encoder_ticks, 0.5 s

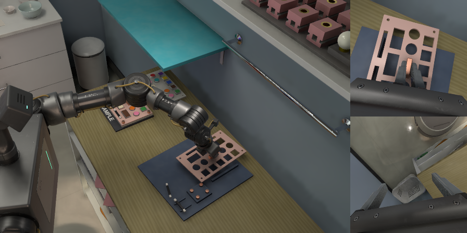R joints -18 134 22 114 -69 37 136, 417 -451 257, 0 0 -100, 0 100 0, 110. L joints 96 12 -108 60 -74 -15 -10, 730 224 62, 41 25 -88, 52 -86 0, 12. Torso joints 621. Base. Camera 421 -803 1289, 10 71 -69, 99 -14 0
1849,3574,2297,3342,1265,2465,3600,110,3143,2184,823,2731,1210,1882,1929,12,621,0,0,2048

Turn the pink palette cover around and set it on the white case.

1849,3573,2297,3342,1264,2465,3600,110,3121,2024,747,2421,1139,1981,2041,8,621,0,0,2048
